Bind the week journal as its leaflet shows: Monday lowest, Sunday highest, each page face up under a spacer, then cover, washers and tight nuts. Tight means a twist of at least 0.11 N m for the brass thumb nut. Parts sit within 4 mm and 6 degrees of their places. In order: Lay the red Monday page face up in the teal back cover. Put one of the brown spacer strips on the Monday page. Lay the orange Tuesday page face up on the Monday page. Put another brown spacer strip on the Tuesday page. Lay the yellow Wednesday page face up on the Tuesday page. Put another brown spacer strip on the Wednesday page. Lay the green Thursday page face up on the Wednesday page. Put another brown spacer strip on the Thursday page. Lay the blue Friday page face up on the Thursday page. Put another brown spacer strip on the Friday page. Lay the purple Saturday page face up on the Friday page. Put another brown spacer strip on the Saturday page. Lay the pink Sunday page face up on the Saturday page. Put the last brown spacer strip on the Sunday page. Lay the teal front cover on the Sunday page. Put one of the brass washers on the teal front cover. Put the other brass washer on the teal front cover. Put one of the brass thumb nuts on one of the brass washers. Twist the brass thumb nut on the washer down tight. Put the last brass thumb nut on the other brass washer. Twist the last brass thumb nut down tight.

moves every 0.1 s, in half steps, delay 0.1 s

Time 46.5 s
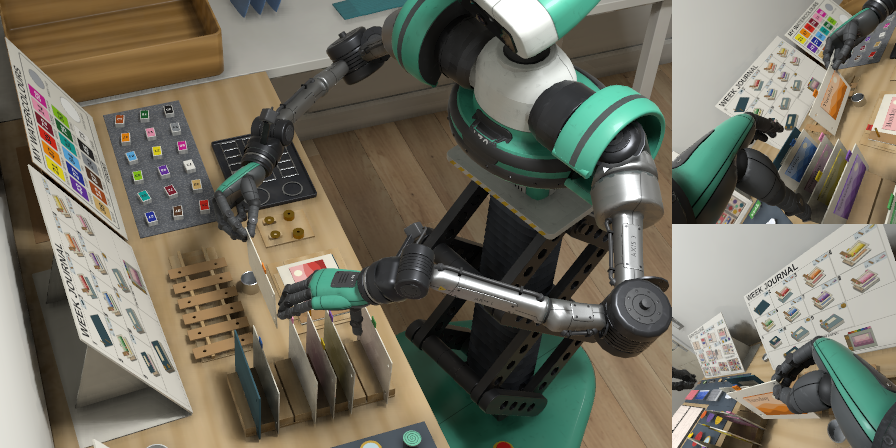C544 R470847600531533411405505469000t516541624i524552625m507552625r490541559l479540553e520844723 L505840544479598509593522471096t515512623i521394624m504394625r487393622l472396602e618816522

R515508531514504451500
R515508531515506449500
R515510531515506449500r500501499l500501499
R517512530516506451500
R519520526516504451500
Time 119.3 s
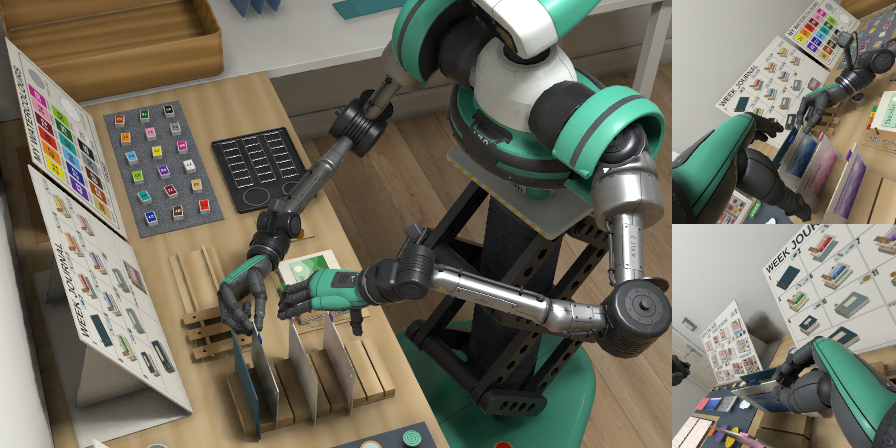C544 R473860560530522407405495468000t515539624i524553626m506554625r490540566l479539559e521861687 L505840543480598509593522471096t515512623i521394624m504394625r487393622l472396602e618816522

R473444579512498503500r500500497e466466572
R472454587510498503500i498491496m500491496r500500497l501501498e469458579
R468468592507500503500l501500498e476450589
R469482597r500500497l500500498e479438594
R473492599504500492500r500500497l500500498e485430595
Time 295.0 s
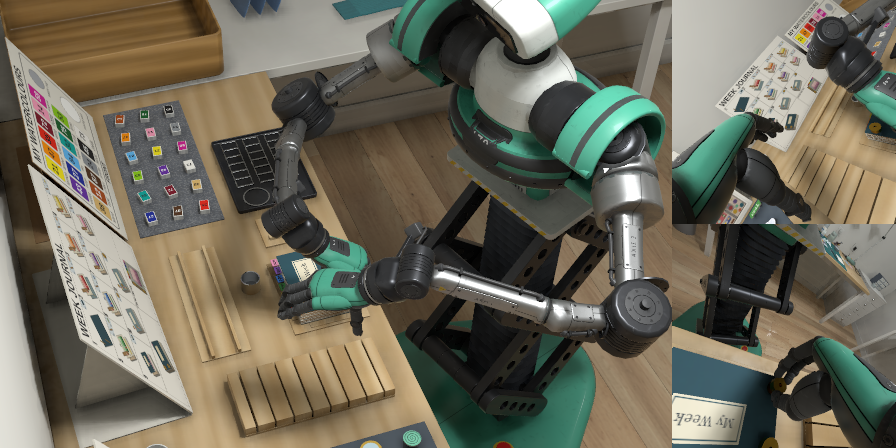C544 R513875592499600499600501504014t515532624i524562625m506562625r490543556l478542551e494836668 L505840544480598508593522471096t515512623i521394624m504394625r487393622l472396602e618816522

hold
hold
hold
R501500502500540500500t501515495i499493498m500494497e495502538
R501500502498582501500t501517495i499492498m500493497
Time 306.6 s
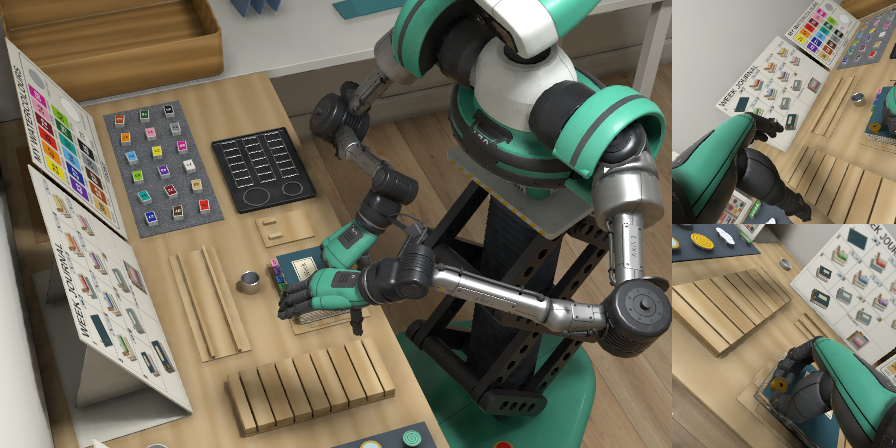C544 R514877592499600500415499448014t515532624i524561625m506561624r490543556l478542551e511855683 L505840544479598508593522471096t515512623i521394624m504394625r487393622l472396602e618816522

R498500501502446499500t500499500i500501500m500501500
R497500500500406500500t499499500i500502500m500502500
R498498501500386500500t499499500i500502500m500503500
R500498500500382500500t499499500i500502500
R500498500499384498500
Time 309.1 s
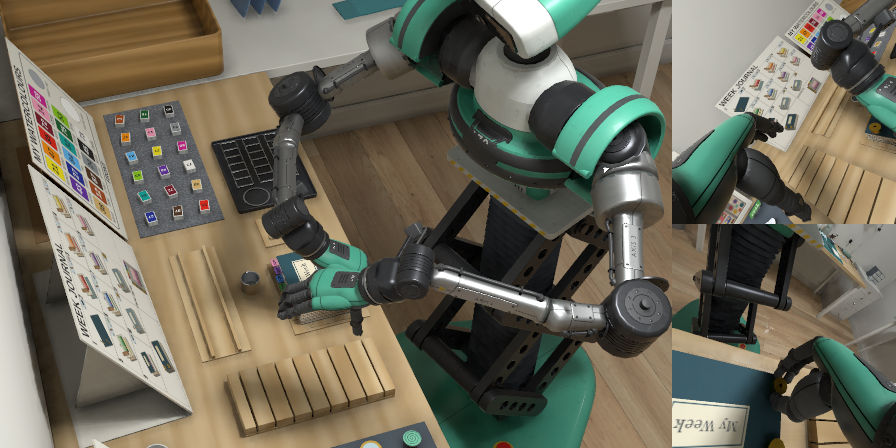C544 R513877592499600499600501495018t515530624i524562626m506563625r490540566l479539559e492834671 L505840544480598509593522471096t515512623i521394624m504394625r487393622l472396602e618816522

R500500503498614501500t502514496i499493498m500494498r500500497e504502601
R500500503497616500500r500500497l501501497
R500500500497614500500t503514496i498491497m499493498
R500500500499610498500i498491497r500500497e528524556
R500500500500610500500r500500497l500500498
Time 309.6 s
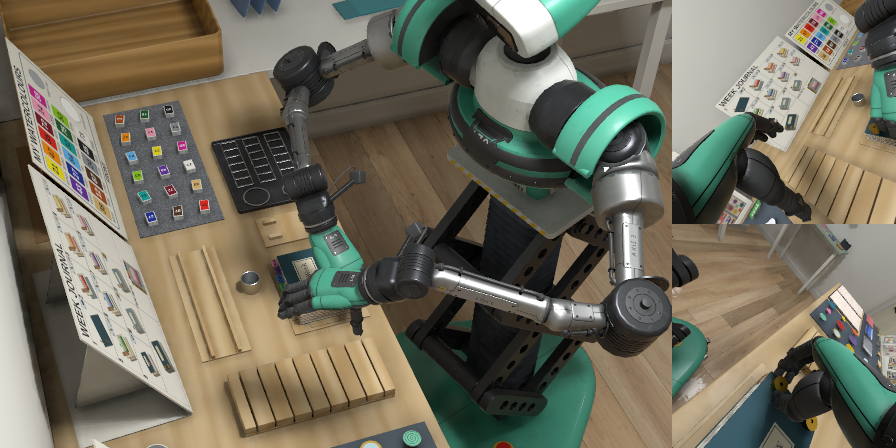C544 R513877592498600500550501413014t514533624i524562625m506562624r490540561l479540555e494835694 L505839544479597509593522471096t515512623i521394624m504394625r487393622l472396602e618815522

R500500500498612501500e540550508
R500500500500614503500
R500500500500616503500r499501498l500501499
R500500500501618502500
R498498501500608500500
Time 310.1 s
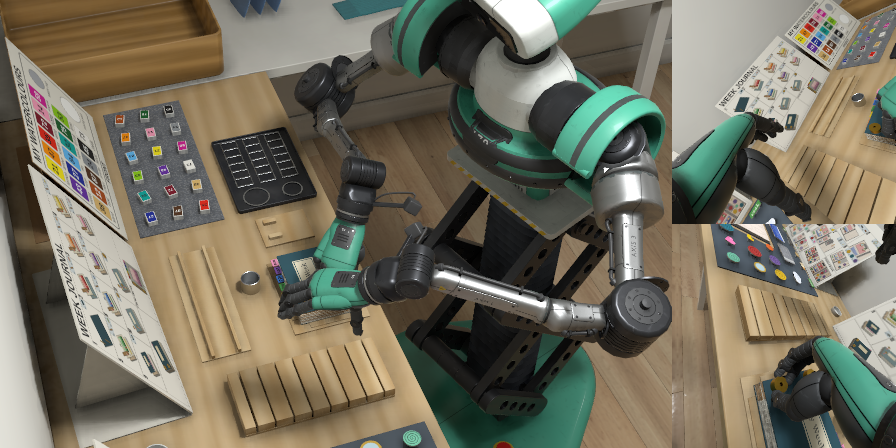C544 R514877592499600500451500413013t515533624i524562625m505561624r490540558l479540553e505849694 L505839544479598508593522471096t515512623i521394624m504394625r487393622l472396602e618816522

R498498501501566502500m501495498r500501499l500501499
hold
hold
R498500501501500502500r500502499
hold
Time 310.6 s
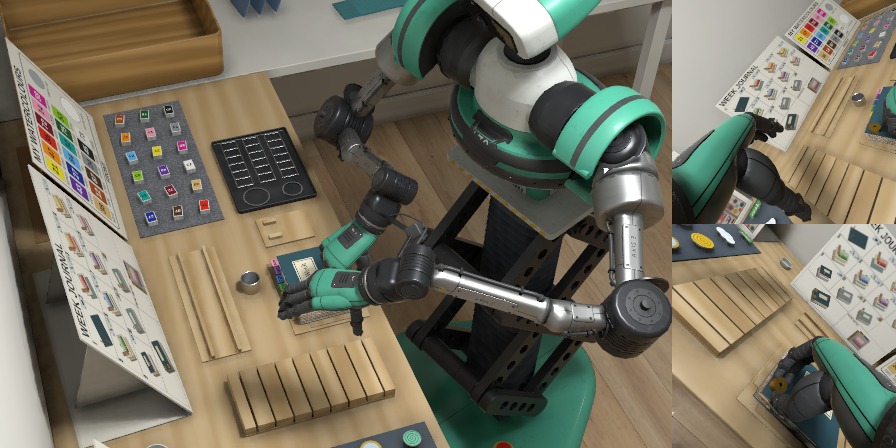C544 R514877592499600500415499448014t515532624i524562625m506560624r490541556l478541551e513857683 L505839544479598508593522471096t515512623i521394624m504394625r487393622l472396602e618816522

R500498500
hold
R500498500500498500500t501507498i499496499m500498499
R500498500500492500500t500499500i500501500m500500499
R497498500500462500500m500501500
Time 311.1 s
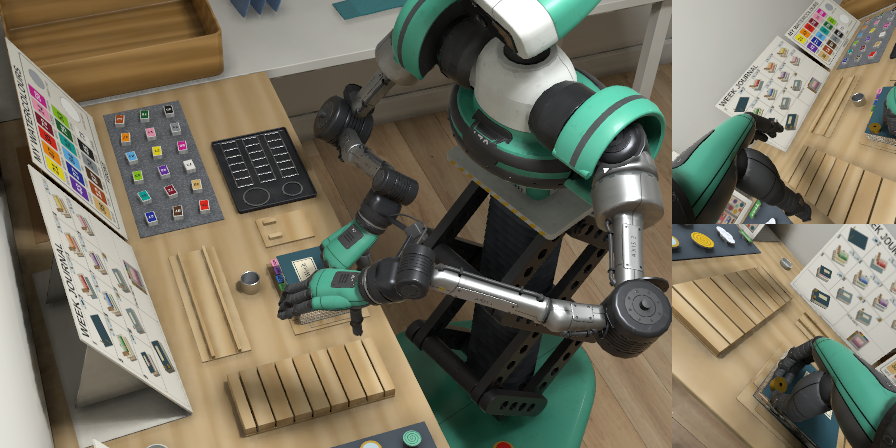C544 R514877592499600500415499448014t515532624i524562625m506561624r490543556l478541551e513857683 L505840544480598508593522471096t515512623i521394624m504394625r487393622l472396602e618816522

R497500500500420500500t500498500i500502500m500502500e454456563
R498500501500392500500t500499500i500502500m500502500
R500498500500384500500t499498500i500503500m500503500
R500498500499384498500
R500498500499386498500
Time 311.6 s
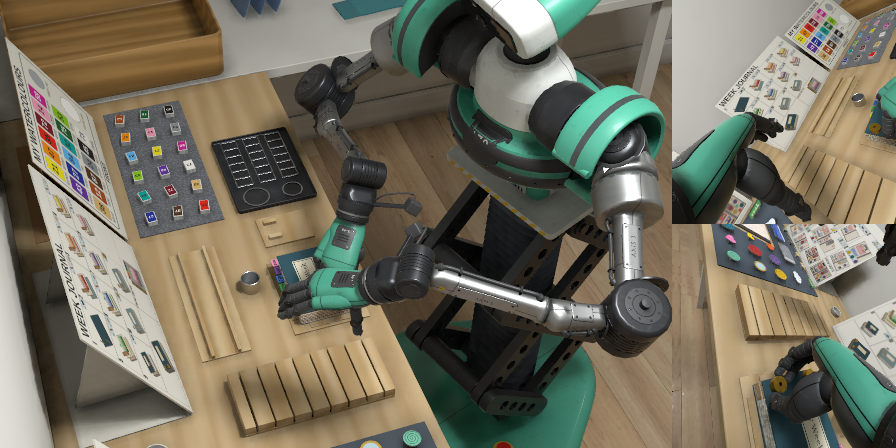C544 R514877592498600501471500404020t516529624i524565625m506563624r490543556l478541551e502845696 L505840544479598508593522471096t515512623i521394624m504394625r487393622l472396602e618816522

R499498498499388498500m500501500r500498502l500499502
R499498498500390497500m500501501r500497504l500498505
R500498500500388497500m500502501r500499505l500499504
R502498499500384497500r500499504
R502498499500382497500l501500502
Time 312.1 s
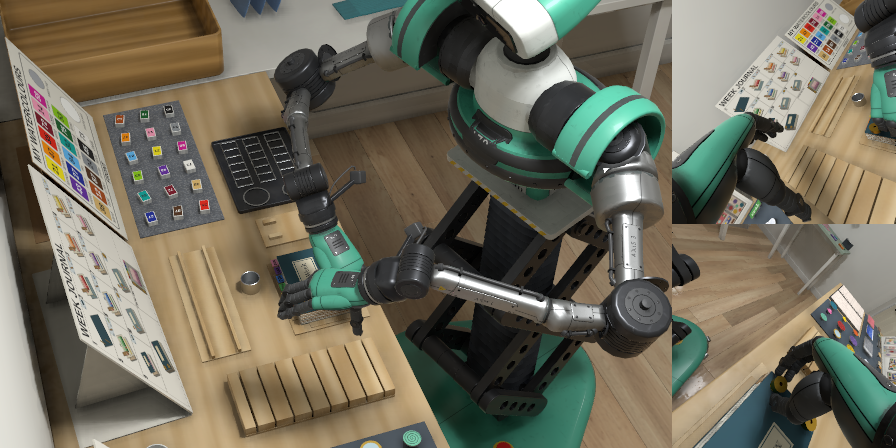C544 R513877592497600500567502426023t515527624i524566625m506566625r490540560l478540555e494836690 L505840544480598508593522471096t515512623i521394624m504394625r487393622l472396602e618816522

R502498499500382497500t500499500r500501504
R503498500500404497500r500501504l500500502
R503498500502450499500l500500502
hold
Rr500499501
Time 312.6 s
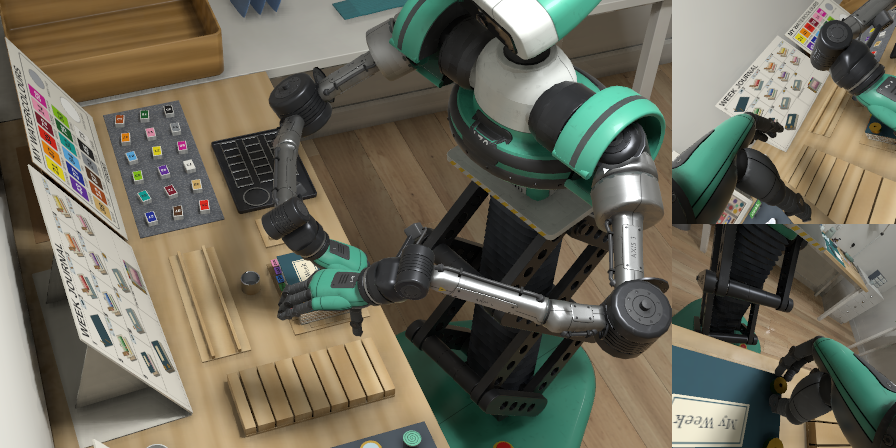C544 R513877591499600498600501503024t515527624i524566625m506567625r490541565l478540558e493834669 L505840543480598508593522471096t515512623i521394624m504394625r487393622l472396602e617816522

Rl500500501
Rt500505500i500496500m500495500l501499501
R502500499500502500500
R500500500500504500500t500505500i500496500m500495500
R500500500500506500500t500501500i499500500m500499500
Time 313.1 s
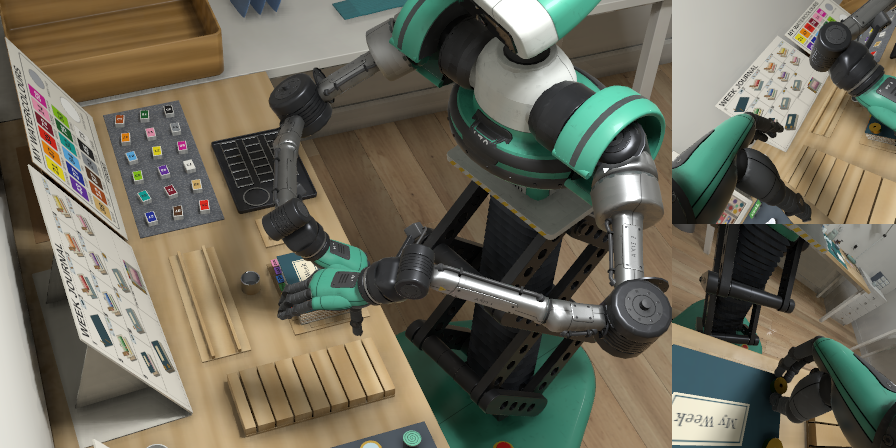C544 R513877592499600499600501504021t515529624i524564625m506565626r490540566l479539559e493834669 L505840544480598508593522471096t515512623i521394624m504394625r487393622l472396602e618816522

R501500502500526500500t500506498i499498499m500497498r500500499l500500499
R500500500500568500500t501511496i499496498m500495497r500500497l500500498
R498502501500602500500t502515495i499494498m499494497l501500497
R500500503498616501500t502515495i499494498m499494497r500500497
R500500503498616501500t502514496i499493498r500500497l501501497
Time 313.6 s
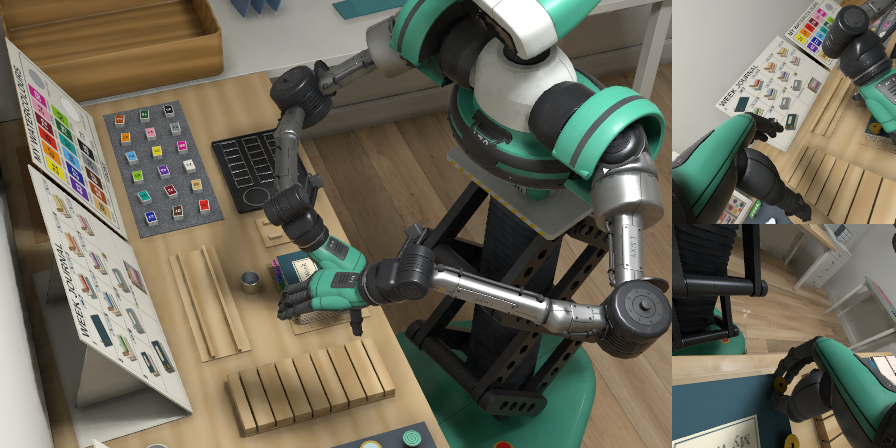C544 R513877591498600500591501459015t515532624i524562625m506562624r490540564l479539557e493836681 L505840543480598509593522471096t515512623i521394624m504394625r487393622l472396602e617816522

R500500500497614500500i499492498m500494498
R500500500497612500500t503513496r500500497l500500498
R500498500498610501500r500500497l500500498
R500500500500610500500
R500500500498614501500r499501497l500501498
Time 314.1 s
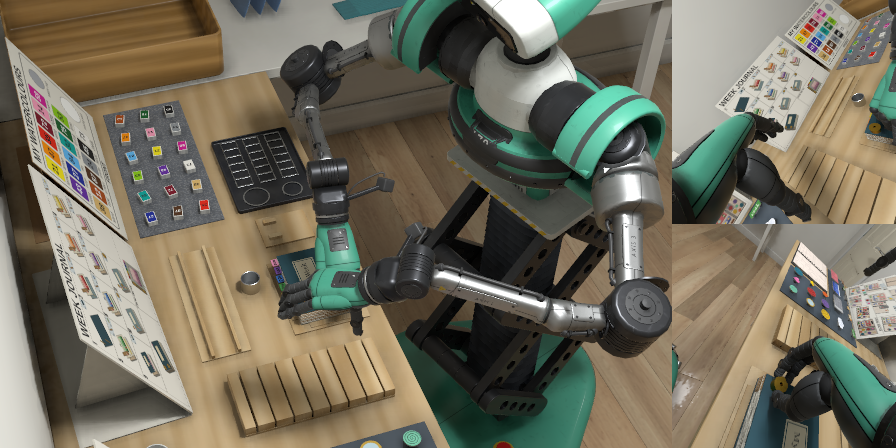C544 R513877592499600500509501400014t515533623i524562625m506561624r491540560l479539554e498839698 L505840544479598509593522471096t515512623i521394624m504394625r487393622l472396602e618816522

R500500500500616503500
R500500500501618502500
R500500500501604502500r500501499l500501499
R500498500501560502500
R500500500501520502500
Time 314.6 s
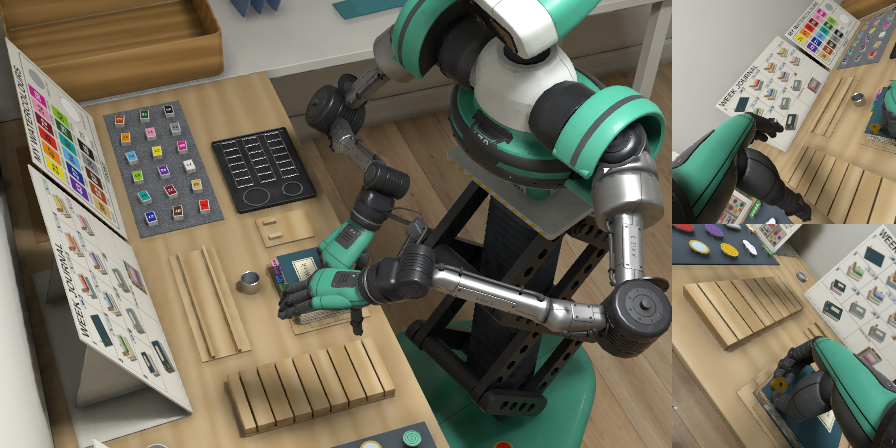C544 R514877592500600499420499440014t515532624i524562625m506560624r490541557l479541552e510854685 L505840544480598508593522471096t515512623i521394624m504394625r487393622l472396602e617816522

R498500501r500501499
hold
Rt501509498i499495499m500497499
R498498501503496500500t500502500i500499500m500499500
R498498501503478500500t500499500i500501500m500501500r500499501e483484517
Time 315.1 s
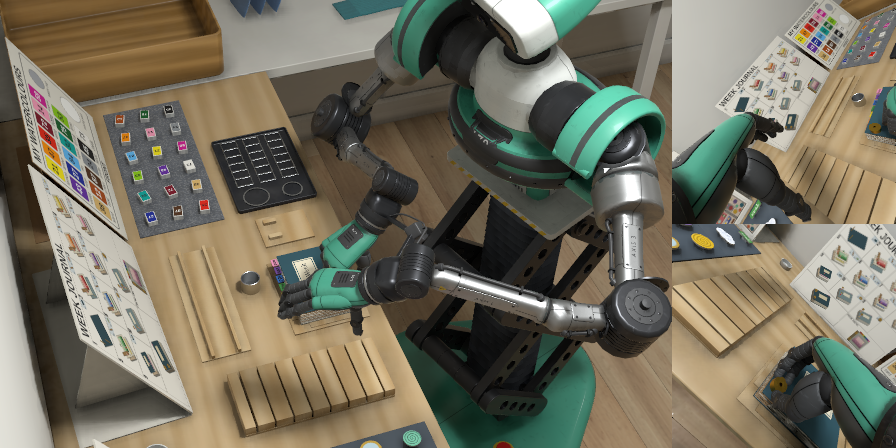C544 R514877592499600500415499448014t515532624i524562625m506560624r490542556l478541551e512856683 L505839544479598508593522471096t515512623i521394624m504394625r487393622l472396602e618816522

R498500501500436500500t500499500i500501500m500502500
R500500500500400500500t499499500i500502500m500503500
R500500500500386500500t499499500i500502500
R500498500499384498500
R499498498499386498500
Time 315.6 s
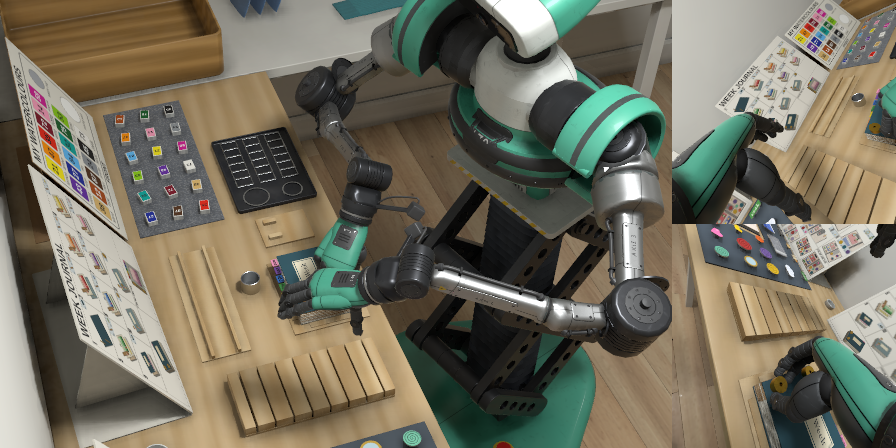C544 R514878592498600501463500407019t515529624i524565625m506563625r490541557l478541551e503846695 L505840544480598508593522471096t515512623i521394624m504394625r487393622l472396602e618815522

R499498498499388498500
R500498500499388498500
R500498500499388496500t500499500i500501500m500502500r500500502l500500503
R500498497499386496500l500499503
R503498498500382497500
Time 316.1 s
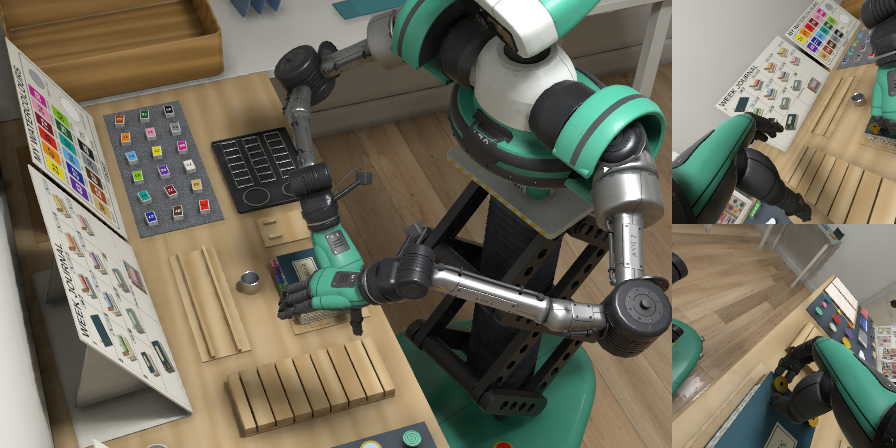C544 R513878592497600500561502421021t515529624i524565625m506564625r490541557l478541552e494835692 L505840544480598508593522471096t515512623i521394624m504394625r487393622l472396602e618815522

R503496498502382499500r500499503l500500502
R502496499502390499500t500499500m500501500r500498503l500500502
R502498499500430497500i500501500r500498503
R503498500500472497500r500500502l500500502
R502500503500494500500r500500502
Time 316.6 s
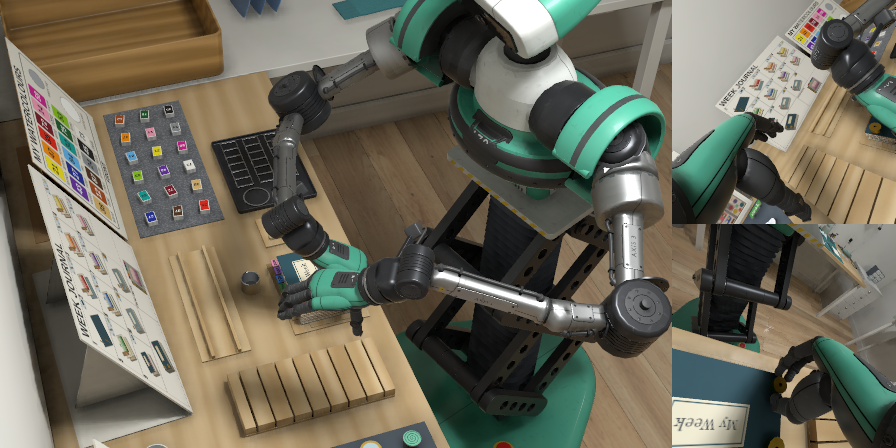C544 R513877591499600499600501502023t515528624i524566625m506566625r490539562l478541556e492833670 L505840543480598508593522471096t515512623i521394624m504394625r487393622l472396602e618815522

R501500502r500501504l501499503
Rt501502500i499498500m501498500l501498503
R500500500500502500500t501504500i499495500m501496500
R500500500500504500500t500504500
R500500500500506500500t500504500i500495500m500496500
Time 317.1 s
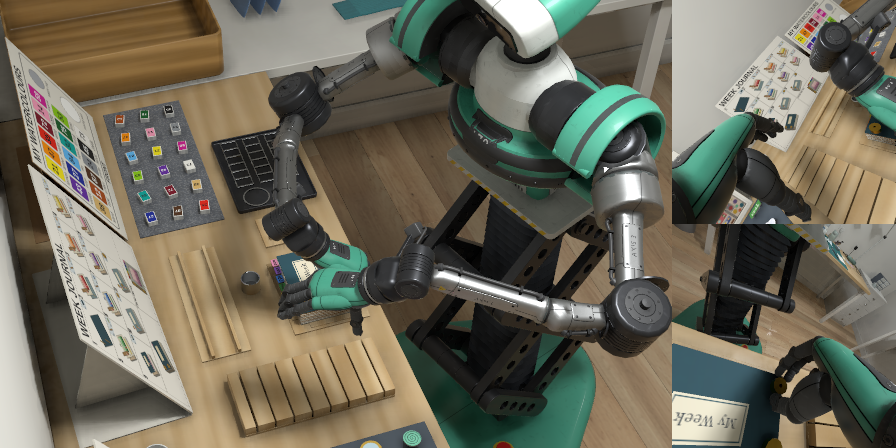C544 R513877592499600498600501504021t515529624i524565625m506565625r490540566l479539559e492833669 L505840544480598508593522471096t515512623i521394624m504394625r487393622l472396602e618815522

R500500500500514500500t500503499i500499500m499500500
R500500500500552500500t501509498i500497499m499497499r500500498l500501498
R500500500500592500500t501514496i499495498m499495498r500500497l501500497
R500500503500612500500t502514496i499494498m500495498l501500497
R500500503500616500500t503514495i499493497r500500497l501500497
